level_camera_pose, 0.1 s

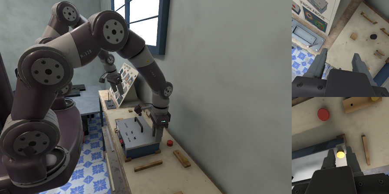R 67 394 520, -1 100 2, 25 2 -97, 28. L -165 329 887, 21 95 23, 73 1 -69, 60. Base. Camera 1336, 2 38 93, 100 -5 0
R517598380499600502525502403028 L459582472521595523573501431060 B500500500

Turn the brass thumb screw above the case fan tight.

R517598380499600501568502427028
